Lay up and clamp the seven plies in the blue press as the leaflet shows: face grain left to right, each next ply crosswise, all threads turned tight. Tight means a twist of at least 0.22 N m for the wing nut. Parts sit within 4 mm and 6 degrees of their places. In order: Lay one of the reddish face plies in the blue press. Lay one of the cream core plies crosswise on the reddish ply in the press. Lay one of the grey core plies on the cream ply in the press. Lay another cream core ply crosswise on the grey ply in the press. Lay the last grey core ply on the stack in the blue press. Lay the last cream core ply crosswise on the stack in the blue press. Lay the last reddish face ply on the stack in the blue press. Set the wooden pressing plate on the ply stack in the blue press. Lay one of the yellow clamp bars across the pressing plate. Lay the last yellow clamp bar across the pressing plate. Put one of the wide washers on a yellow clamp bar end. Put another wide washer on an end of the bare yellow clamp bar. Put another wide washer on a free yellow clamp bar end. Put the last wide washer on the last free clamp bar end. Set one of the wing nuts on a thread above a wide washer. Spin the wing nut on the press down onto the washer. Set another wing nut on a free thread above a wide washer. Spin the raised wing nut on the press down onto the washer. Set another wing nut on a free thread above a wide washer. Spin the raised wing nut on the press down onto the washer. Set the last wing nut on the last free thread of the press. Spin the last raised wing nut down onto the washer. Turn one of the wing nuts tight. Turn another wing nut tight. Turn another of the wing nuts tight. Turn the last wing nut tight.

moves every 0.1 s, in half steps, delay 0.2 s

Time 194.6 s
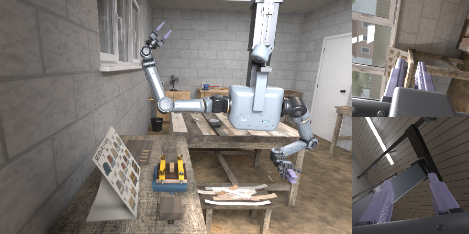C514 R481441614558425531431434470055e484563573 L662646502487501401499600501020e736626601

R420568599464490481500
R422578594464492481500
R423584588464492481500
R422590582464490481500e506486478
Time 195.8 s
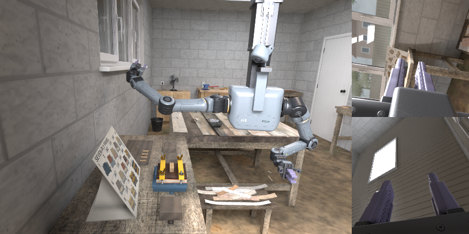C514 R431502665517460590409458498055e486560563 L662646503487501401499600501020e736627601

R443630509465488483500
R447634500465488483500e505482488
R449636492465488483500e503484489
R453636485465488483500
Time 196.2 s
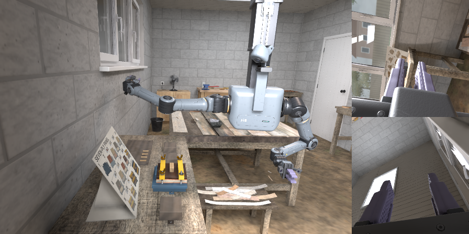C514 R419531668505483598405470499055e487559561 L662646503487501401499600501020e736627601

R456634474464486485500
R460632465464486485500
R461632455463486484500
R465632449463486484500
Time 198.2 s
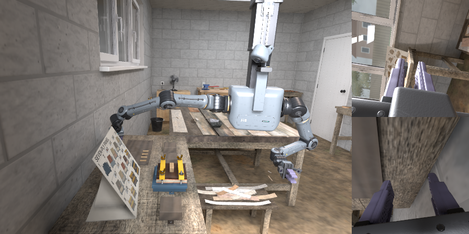C514 R397636597482586547407501463055e488551561 L662646503487501401499600501020e736627601

hold
R499500503
hold
hold
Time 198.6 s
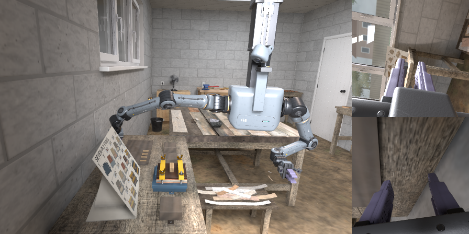C514 R397638594482588544408500462055e487552562 L662646503487501401499600501020e736627601

hold
R500502500
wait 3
B504501500
B516502500
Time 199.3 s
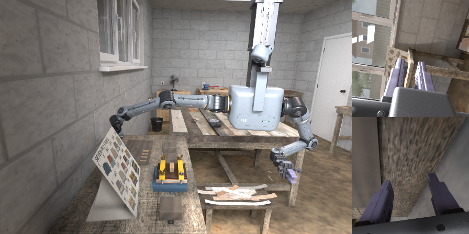C514 R397638594482588544408500462055e487552562 L662646503487501401499600501020e736627601

R501500497 B532504500
B544506499
B548507499
R500500496 B543507500
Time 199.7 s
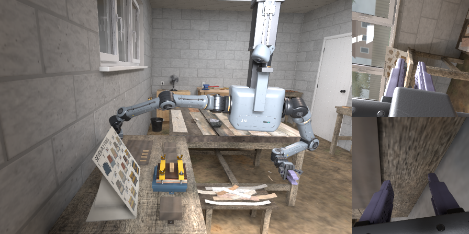C514 R397638589482588544408500462055e487552556 L662646497487502401499600502020e736627594

B530505500
B513502500
hold
hold
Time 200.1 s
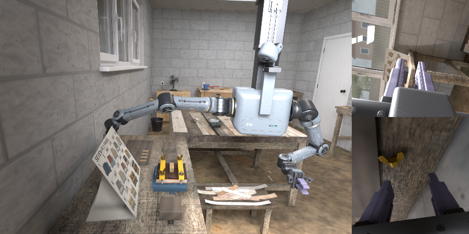C514 R398638567482588543408500462055e488552537 L662645476487501401499600501020e737627575

hold
hold
hold
hold
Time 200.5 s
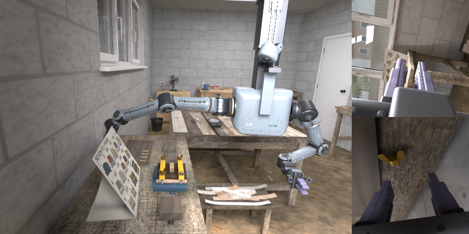C514 R397638569482588544407500462055e488552537 L662646478487501401499600501020e737627575

hold
R514506504487500493500
R530512504471500489500
R546518509456500483500
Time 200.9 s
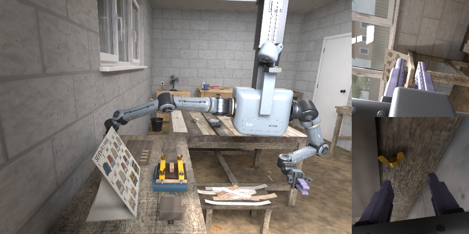C514 R397638569482588544408500462055e488552537 L662646477487501401499600501020e737627575

R559522511447500479500
R552522508453500481500e487494583
R537522505467500486500e490512560
R519520501484500493500e494512535
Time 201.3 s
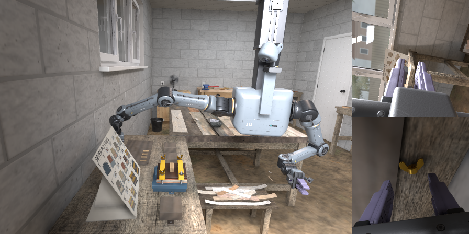C514 R407642570493599515408499462055e486544549 L662646477487501401499600501020e737627575

R505520497
R499512498499500498500
R498504501
R491504505
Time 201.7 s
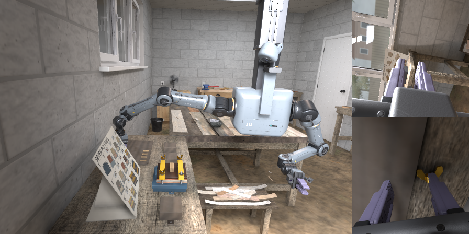C514 R412646570500600500408500462055e484547558 L662646477487501401499600501020e737627575

R480502509
R475502512
R474502510
R473502508
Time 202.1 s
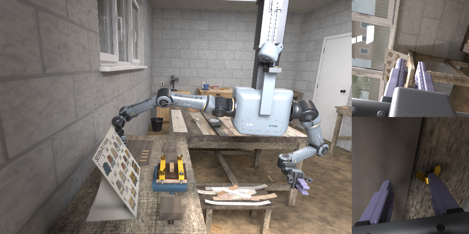C514 R409647571500600500408500462055e484549561 L662646477487501401499600501020e737627575

R473498506
R481488504506500503500
R490476499513500507500
R484468488527500512500
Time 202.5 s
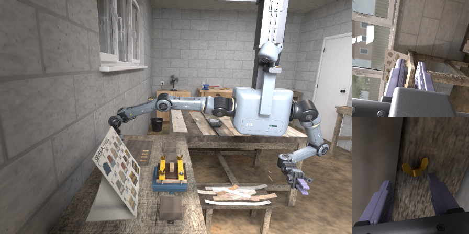C514 R403647573500600500408500462055e483558568 L662646477487501401499600501020e737627575

R480472481545500519500e513454380
R481478478550500520500e520472372
R488486482544500517500
R492490490532500512500
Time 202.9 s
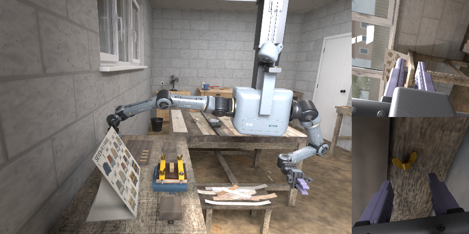C514 R400641571491598520407500462055e484550553 L662646477487501401499600501020e737627575

R494492497517500506500
R496496497506500503500
hold
hold
